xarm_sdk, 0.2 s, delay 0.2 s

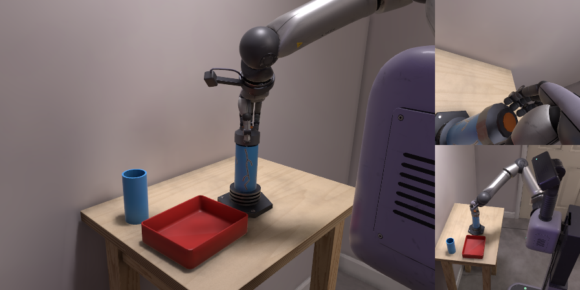R 489 -141 167, 0 0 -100, 77 -63 0, 63, tips 13 1 105, 17 77 105, 4 77 105, -11 77 102. Base. Camera -56 356 380, 75 -58 -31, -61 -79 1
arm.set_servo_cartesian([488.7, -140.5, 167.4, -179.7, 0.0, 50.7])
arm.set_gripper_position(663)
arm.move_thumb(12.8, 1.5, 104.6)
arm.move_index(17.2, 76.9, 105.5)
arm.move_middle(3.6, 77.0, 105.0)
arm.move_ring(-10.6, 77.2, 102.3)
base.move(0.0, 0.0, 0.0)

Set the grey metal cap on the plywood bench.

arm.set_servo_cartesian([489.5, -143.4, 166.2, -179.8, 0.1, -10.2])
arm.set_gripper_position(667)
arm.move_thumb(12.8, 1.3, 104.5)
arm.move_index(17.4, 77.4, 105.4)
arm.move_middle(3.6, 77.1, 105.0)
arm.move_ring(-10.6, 77.4, 102.2)
base.move(-0.3, -0.1, 0.0)
